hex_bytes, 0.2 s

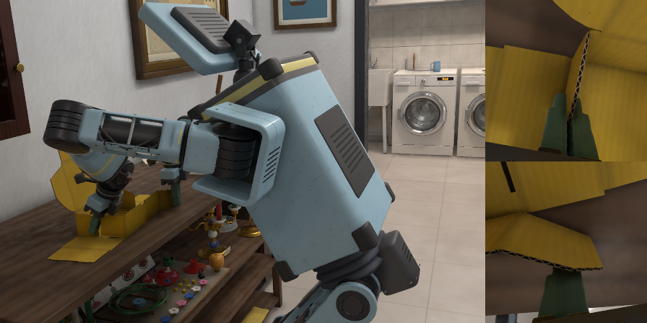R -239 516 1546, 1 100 2, 25 -2 97, 0. L -449 514 1337, -45 88 14, 30 0 95, 2. Base. Camera 1344, -1 25 97, 100 5 0

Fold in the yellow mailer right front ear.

A3289A833800800800FFF800800800800800800FFF800800800
